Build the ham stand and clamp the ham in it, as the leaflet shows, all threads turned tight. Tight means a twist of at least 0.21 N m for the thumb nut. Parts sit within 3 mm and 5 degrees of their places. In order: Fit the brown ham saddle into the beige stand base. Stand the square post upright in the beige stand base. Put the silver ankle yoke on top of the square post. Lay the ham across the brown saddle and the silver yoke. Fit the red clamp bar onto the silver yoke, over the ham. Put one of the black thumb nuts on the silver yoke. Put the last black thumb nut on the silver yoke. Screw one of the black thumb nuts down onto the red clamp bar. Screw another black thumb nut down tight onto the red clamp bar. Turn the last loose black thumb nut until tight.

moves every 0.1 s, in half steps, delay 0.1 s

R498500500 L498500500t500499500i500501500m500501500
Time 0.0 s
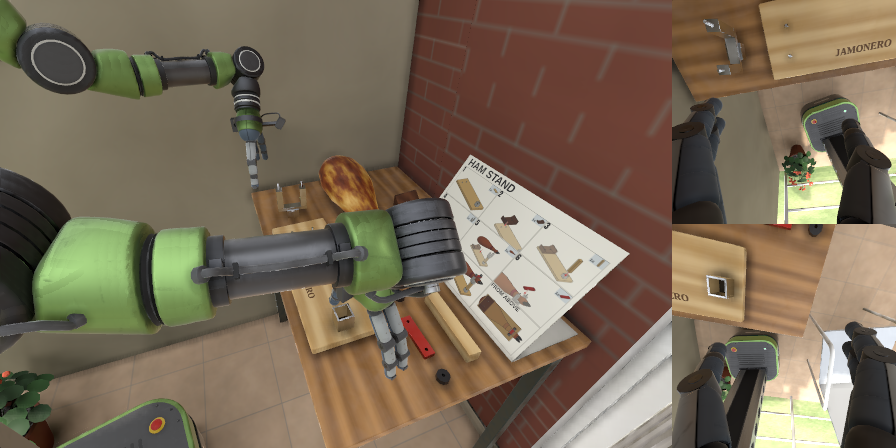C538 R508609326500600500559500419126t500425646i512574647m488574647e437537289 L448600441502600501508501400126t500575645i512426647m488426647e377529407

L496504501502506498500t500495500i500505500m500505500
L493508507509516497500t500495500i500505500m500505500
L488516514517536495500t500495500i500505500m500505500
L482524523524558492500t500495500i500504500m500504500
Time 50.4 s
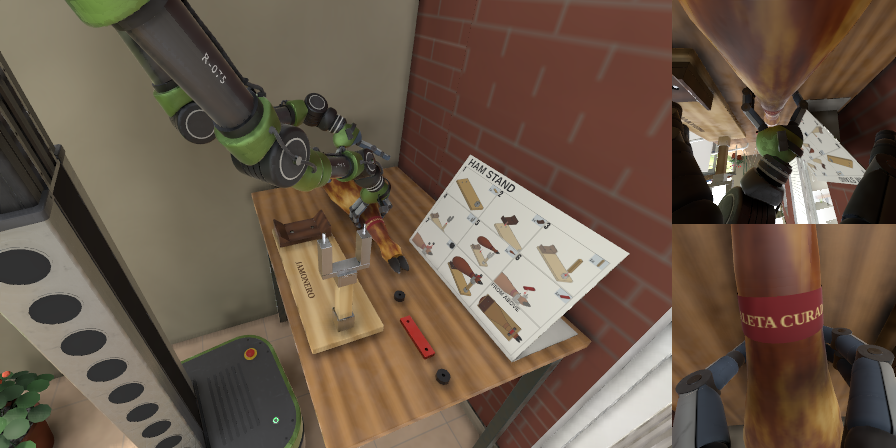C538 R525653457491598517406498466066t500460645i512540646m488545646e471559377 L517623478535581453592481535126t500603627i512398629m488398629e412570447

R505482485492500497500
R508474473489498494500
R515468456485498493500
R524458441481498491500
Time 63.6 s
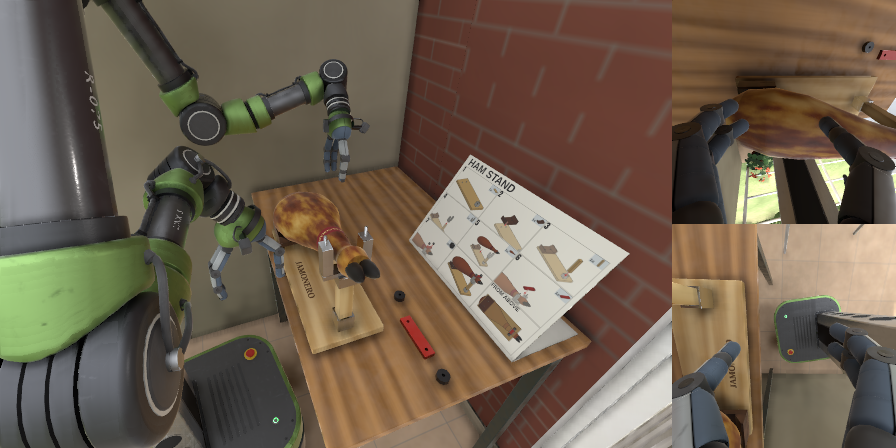C538 R456620360505598481411496455098t500442645i512557647m488557647e456555280 L501607446494598479524481405080t500547646i512444647m488455647e418569443

R494510497 L564602492531568483500t500489500i500511500m500512500
L543576495525550486500t500488500i500511500m500511500
L523546496513530492500t500495500i500511500m500505500
L511524498t500495500i500512500m500504500
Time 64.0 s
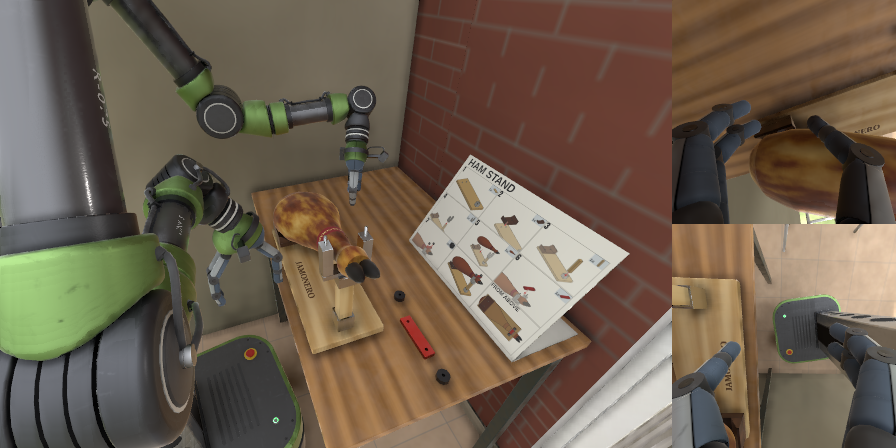C538 R455622360505598481411496455098t500442645i512557647m488557647e458554280 L511623445498600498487497401053t500533646i512457647m488468647e430564442

Li500512500
Lt500491498i500504499m500507499
L498502500500500498500t500499500i500503500m500501500
Lt500501500i500503500
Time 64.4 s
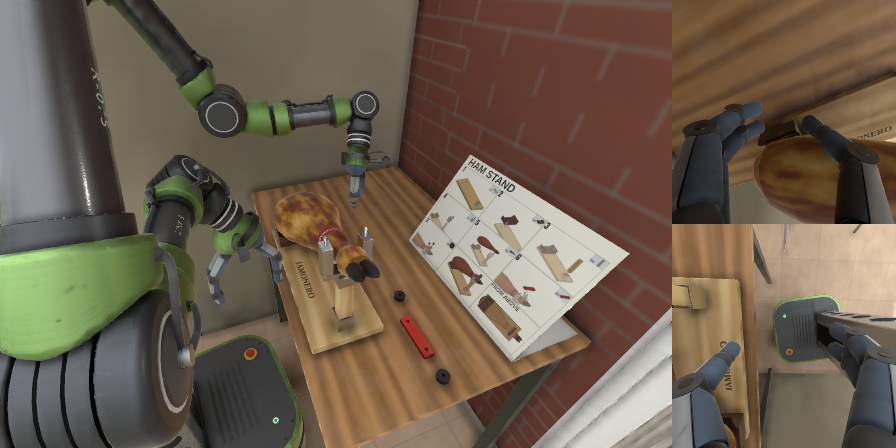C538 R455622360505598481411496455098t500442645i512557647m488557647e458555280 L512625444499600499483499402040t500527645i512468647m488472646e432563442

hold
hold
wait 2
R496502501
hold
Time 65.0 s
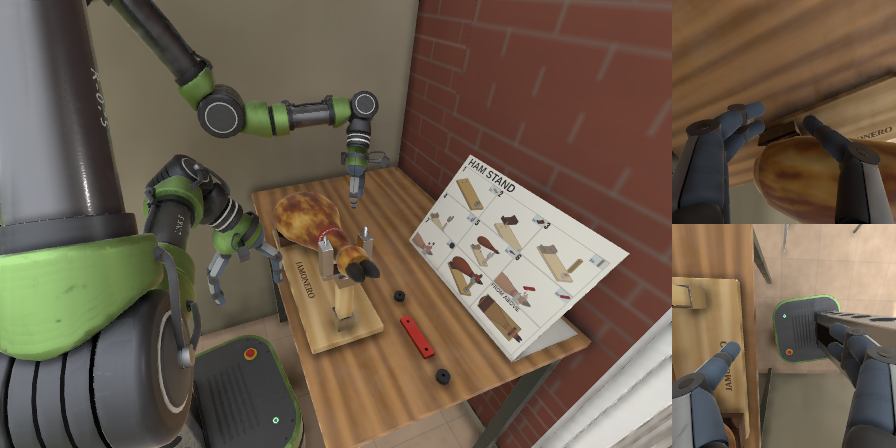C538 R455622360505598481411496455098t500442645i512557647m488557647e458555280 L512625444500600499483499401041t500530646i512471647m488471647e432563442

hold
hold
hold
B501501495
B502502487
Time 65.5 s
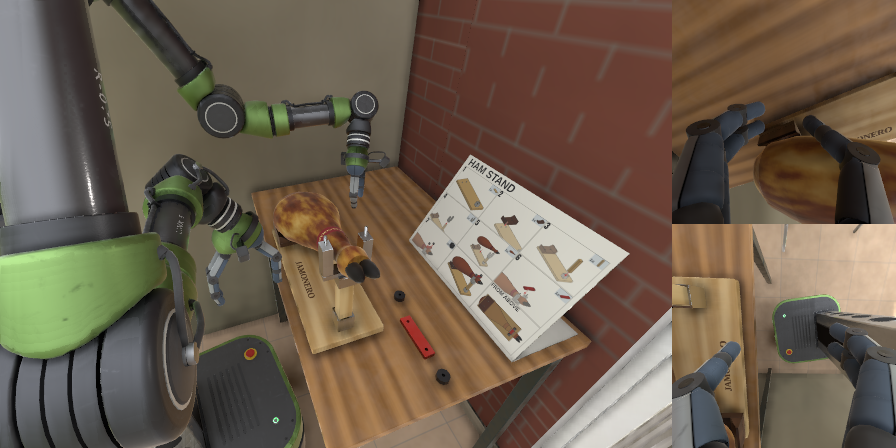C538 R455622360505598481411496455098t500442645i512557647m488557647e459555280 L512625444500600499483499401041t500530646i512471647m488471647e432563442

R500502500 B503503476
B504504466
B505505457
B506505449
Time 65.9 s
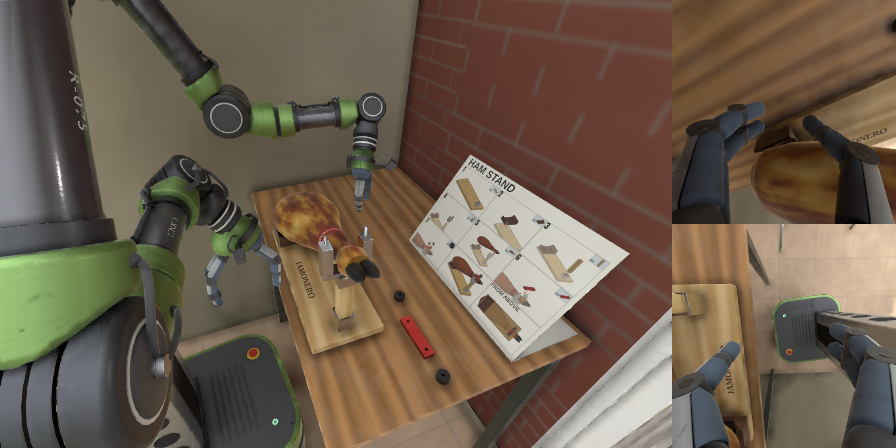C538 R455622358504598481408496461098t500442645i512557647m488557647e453555278 L517625439500600499477499403041t500530646i512471647m488471647e436563441

B507506441
B508507434
B509508428
B510509424
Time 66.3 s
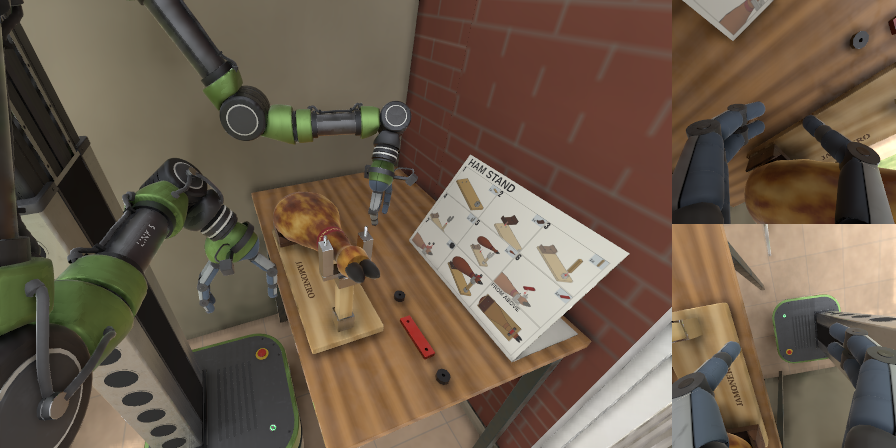C538 R453622352500598480403496477098t500442645i512557647m488557647e437555274 L528625422500600499461499408041t500530646i512471647m488471647e448563438

B510509420
B510509418
B510509416
B511509417
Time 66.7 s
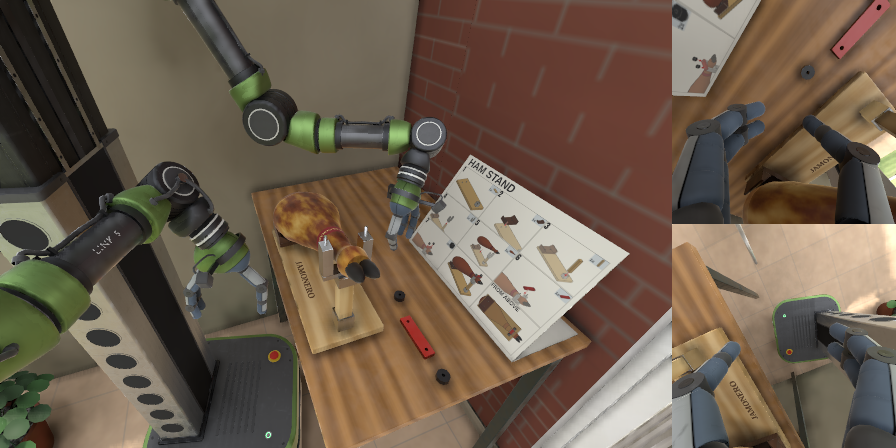C538 R448622346496598481400496500098t500442645i512557647m488557647e416555273 L537625396500600499441499420041t500530646i512471647m488471647e464563430

B511509418
B510509421
B509508424
B509508429
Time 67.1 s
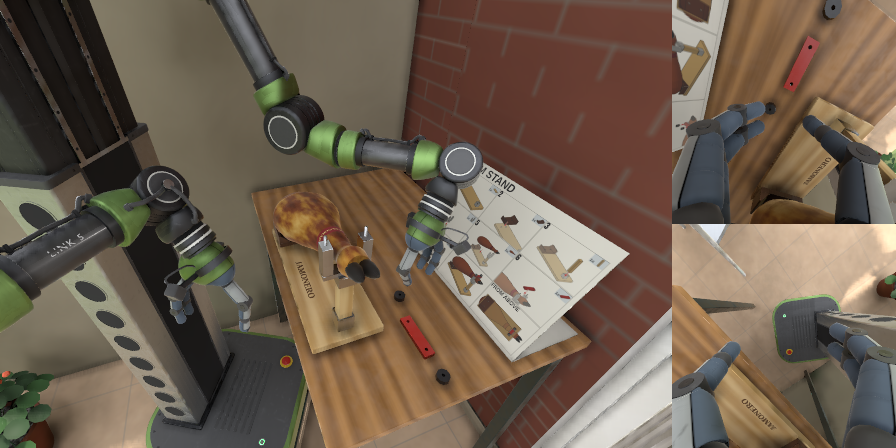C538 R443622340491598482403496524098t500442645i512557647m488557647e393555278 L541625368500600500423499436041t500530646i512471647m488471647e478563418

B508507436
B507506443
B506505451
B505505459
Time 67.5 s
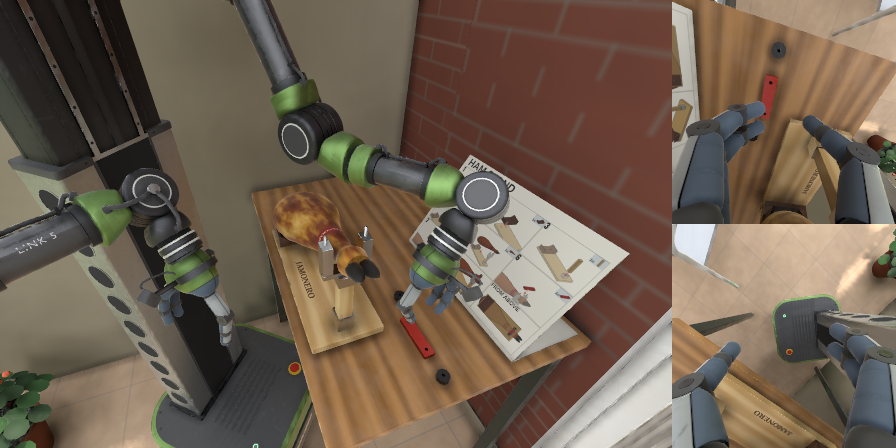C538 R437622337488598484409496542098t500442645i512557647m488557647e377555285 L539625345500600500412499452041t500530646i512471647m488471647e487563406

B504504468
B502503478
B501501488
hold
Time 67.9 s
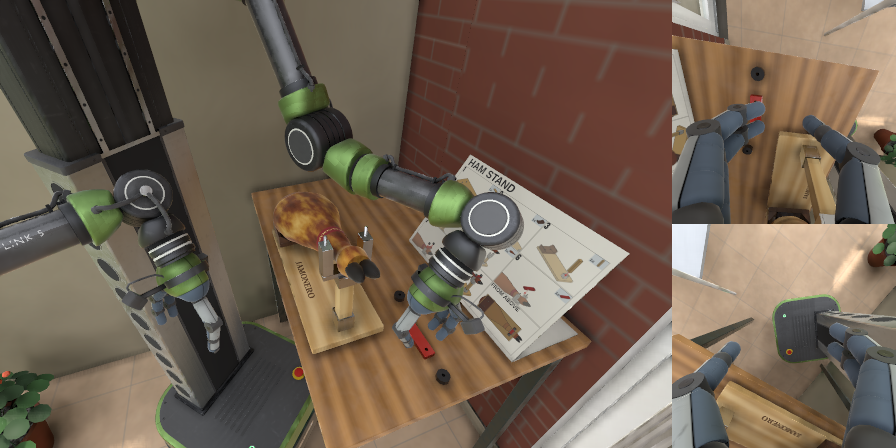C538 R434622336487598486414496551098t500442645i512557647m488557647e369555290 L536625334500600500408499461041t500530646i512471647m488471647e490563400

hold
hold
hold
L506512513
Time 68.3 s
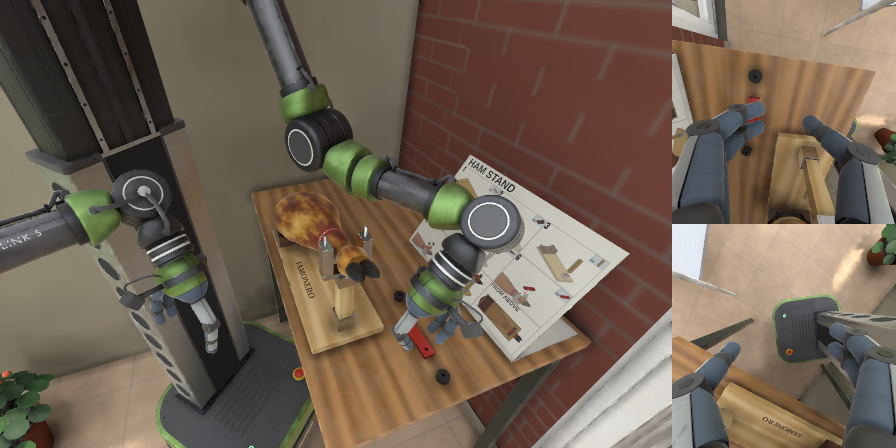C538 R434622335487598486414496551098t500442645i512557647m488557647e368555290 L536625333500600500408499462041t500530646i512471647m488471647e490563399

L514524527
L526552551500502500500
L537578569500504500500
L542602578
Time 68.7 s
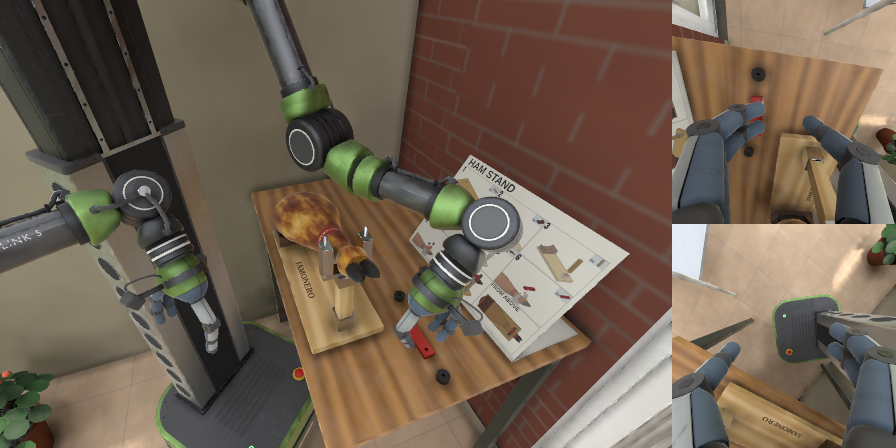C538 R434622335487598486414496551098t500442645i512557647m488557647e368555290 L538628336500600500408499462041t500530646i512471647m488471647e491564401

L542610576500504498500
L532598562
L523578544
L512548524500502500500
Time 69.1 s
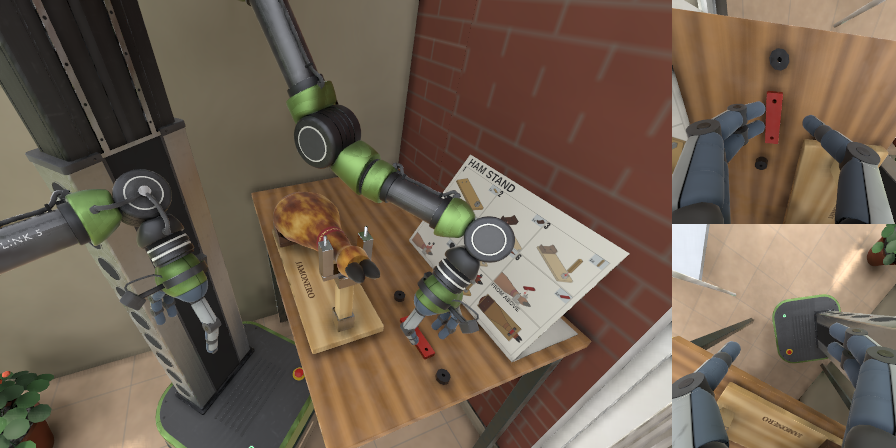C538 R434622336487598486414496551098t500442645i512557647m488557647e368555290 L544644347499600500407499464041t500530646i512471647m488471647e495563403

hold
hold
hold
hold
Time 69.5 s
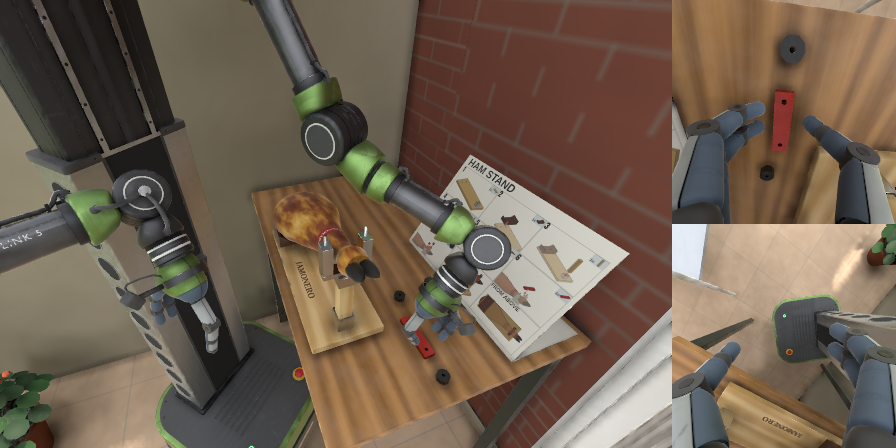C538 R434622335487598486414496551098t500442645i512557647m488557647e368555290 L546650350499600500406499465041t500530646i512471647m488471647e498561402

hold
L498512502
L498524502
L498540502500500498500
L500550500t500496500i500504500m500504500
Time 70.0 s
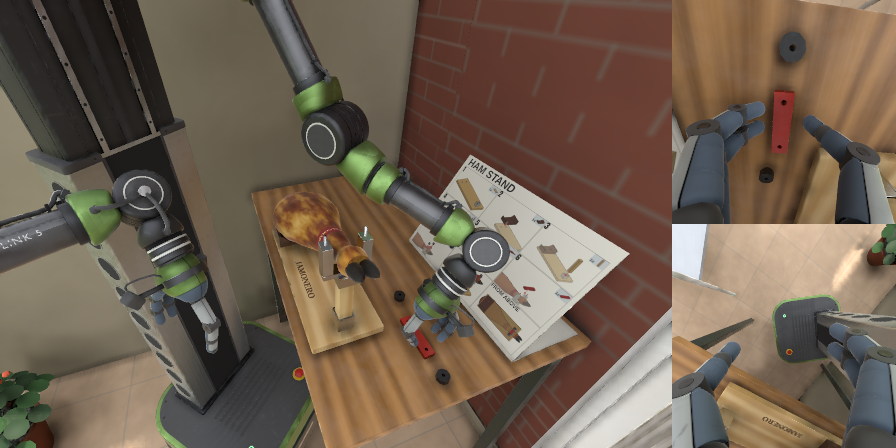C538 R434622336487598486414496551098t500442645i512557647m488557647e368555290 L546652350499600500406499465041t500530646i512471647m488471647e498561402

L500546500t500488500i500512500m500512500
L500536500t500488500i500512500m500512500
Lt500496499i500504499m500503499
Lt500487495i500511497m500510497
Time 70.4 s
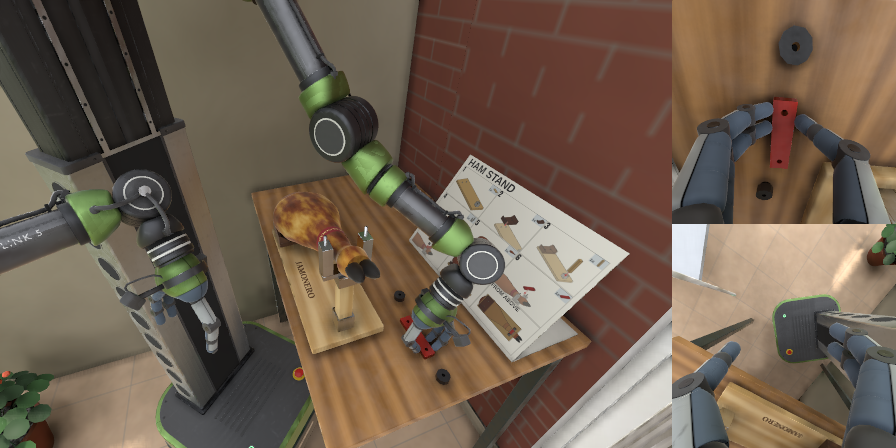C538 R434622335487598486414496551098t500442645i512557647m488557647e368555290 L546658350500600500406500465023t500520646i512480647m488480647e502558399

L498506502t500478489i500517493m500517493
L498502502t500471486i500523491m500523491
L500494502t500472485i500523490m500523490
L502478500500498502500t500473486i500524490
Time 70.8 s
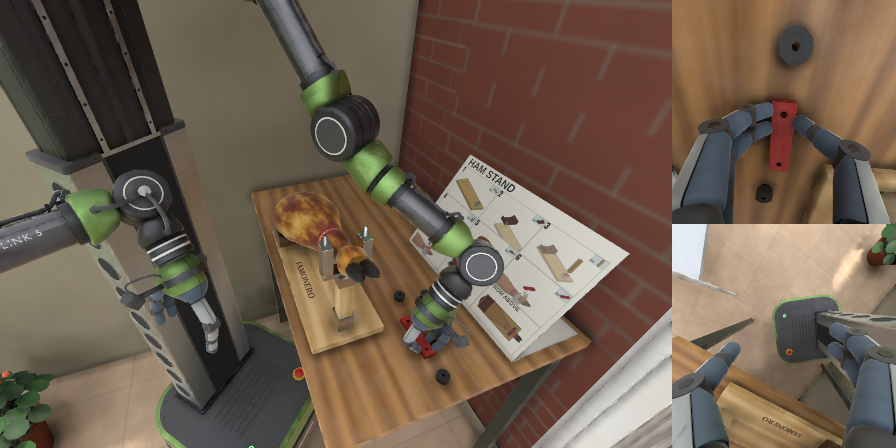C538 R434622335487598486414496551098t500442645i512557647m488557647e368555290 L546659350500600500406500465020t500518644i512481646m488481646e503557399

L506446499503488507500m500524490
L512410498506476511500
L519378497512458516500
L521354497513444520500
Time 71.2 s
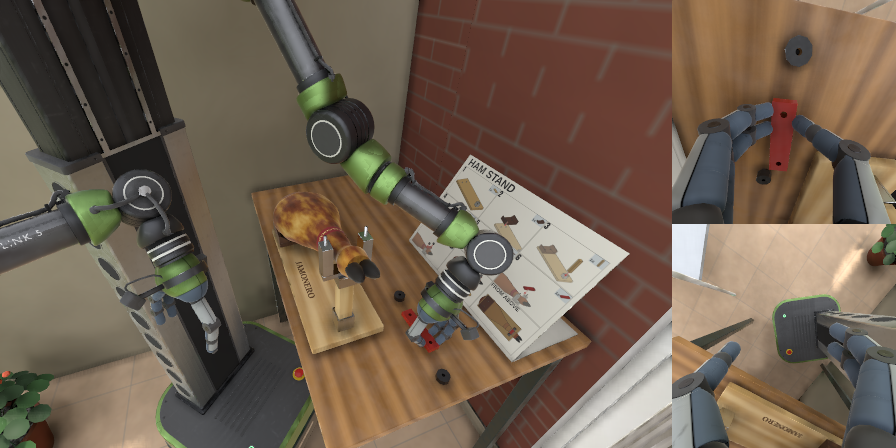C538 R434622335486598486414496551098t500442645i512557647m488557647e368555290 L547650350497600502409498458019t500517644i512481646m488481646e500559401

L521340497513430522500
L514336498511422520500
L504332499508416513500
L492332501503414507500
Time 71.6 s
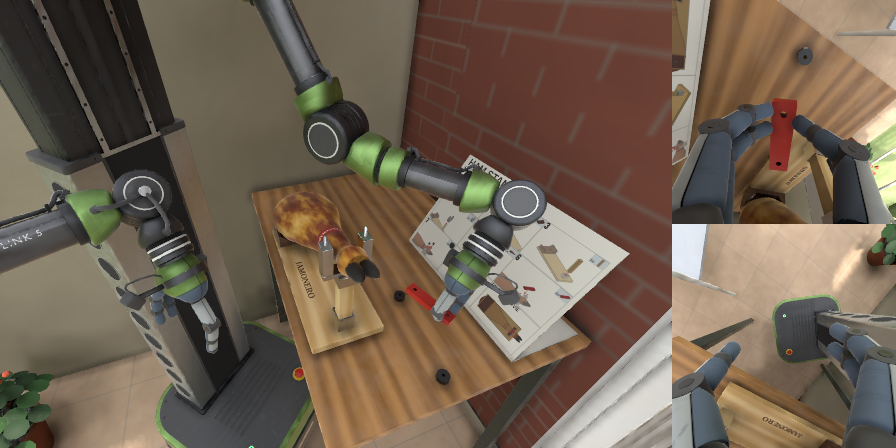C538 R434622335486598486414496551098t500442645i512557647m488557647e368555290 L550625349485599505432493427019t500517644i512481646m488481646e498561404

L475334504496414499500
L460338508491414492500
L441344513490416488500
L422354516492420487500
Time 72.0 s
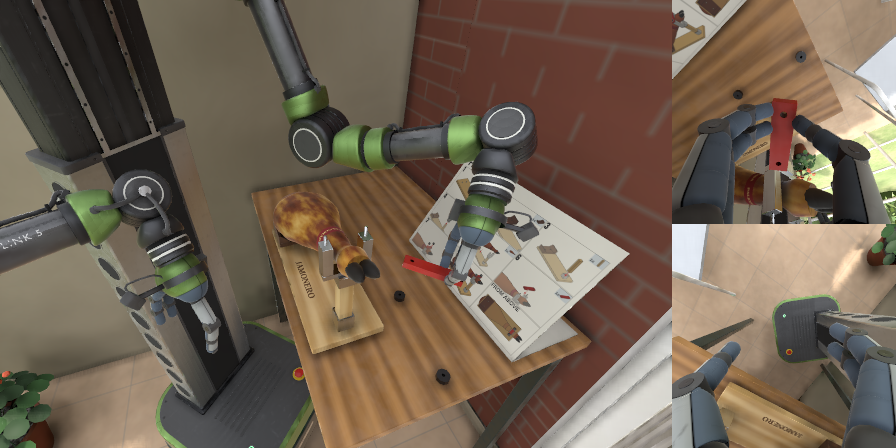C538 R434622336486598486414496551098t500442645i512557647m488557647e368555290 L547599350486599496472492404019t500517644i512481646m488481646e490566411

L401370522496428487500
L384390530500434488500
L370424542508442491500
L362456549515450494500t500474487i500525489
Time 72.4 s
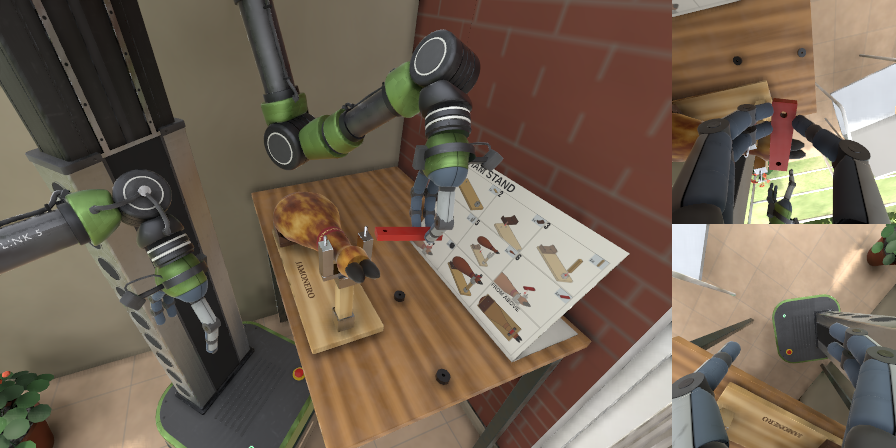C538 R434622336486598486414496551098t500442645i512557647m488557647e368555290 L532579353496599491510491401019t500517644i512481646m488481646e476571417

L374496550519462497500
L393524545520470499500
L427538535
L456538523510490502500
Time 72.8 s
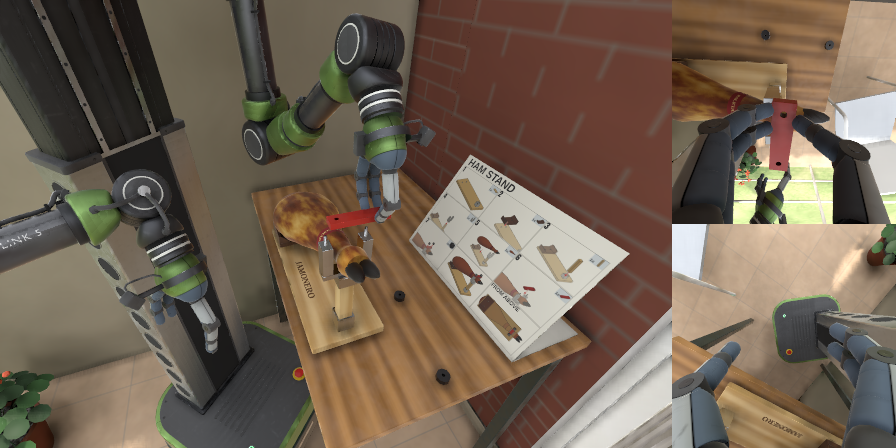C538 R434622336487598486414496551098t500442645i512557647m488557647e368555290 L513577361500600500531500405019t500517644i512481646m488481646e462574426

L480528513
hold
hold
hold
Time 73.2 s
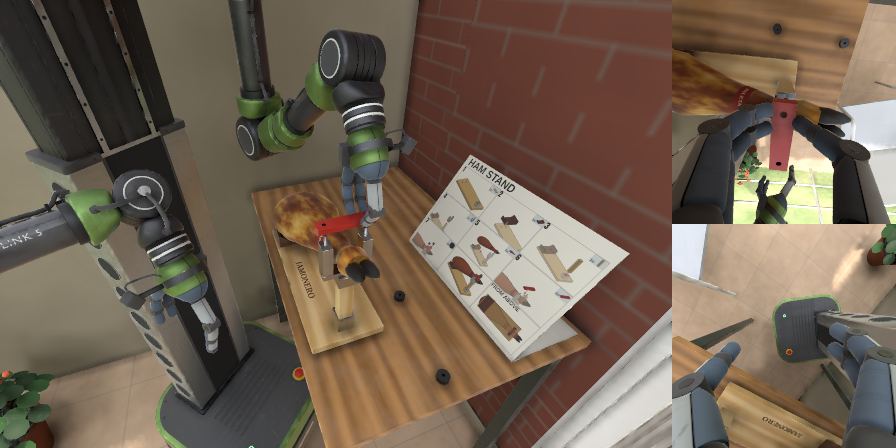C538 R434622336487598486414496551098t500442645i512557647m488557647e368555290 L509581363499600503534503406019t500517644i512481646m488481646e457574432

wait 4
L502502500
hold
hold
L500502500
Lt500475488
hold
hold
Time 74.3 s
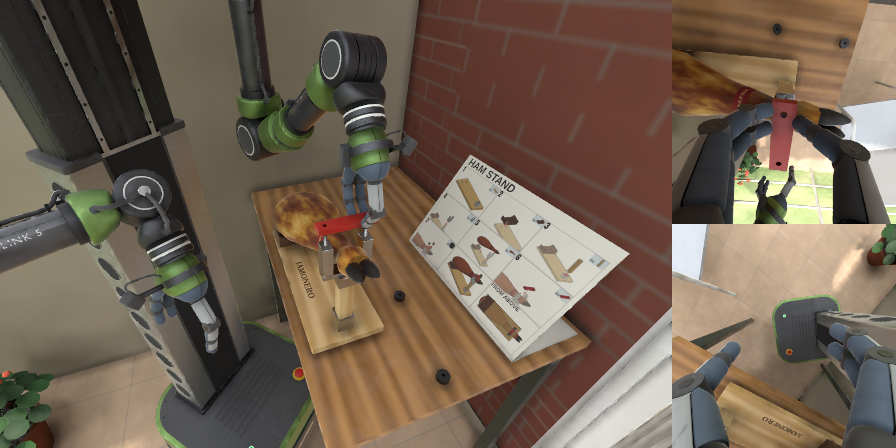C538 R434622336487598486414496551098t500442645i512557647m488557647e368555290 L510581363499600503534503406019t500518644i512481646m488481646e457574432

L500504500502498500500
L500510500504498503500
L500516498
L502522498503500505500
L502526500504500503500
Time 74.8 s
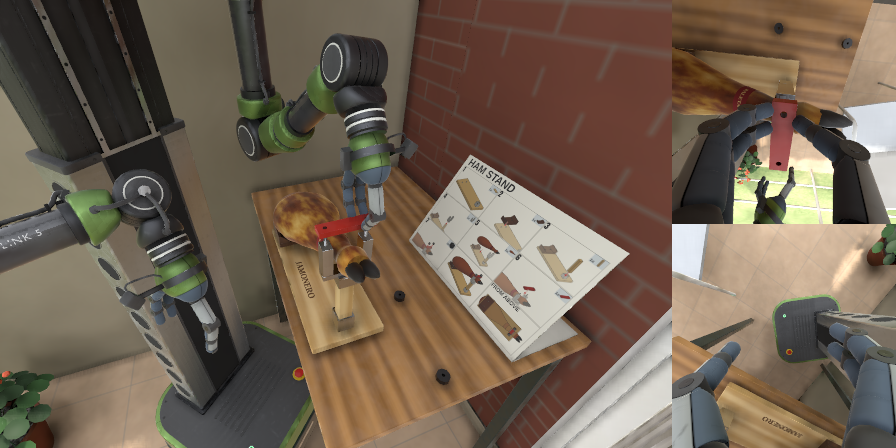C538 R434622336487598486414496551098t500442645i512557647m488557647e368555290 L510583363498600504534505406019t500518644i512481646m488481646e457574431

L500528500
L500530502
L498528502t500477490i500523490m500522491
L500524502t500482493i500519492m500519493
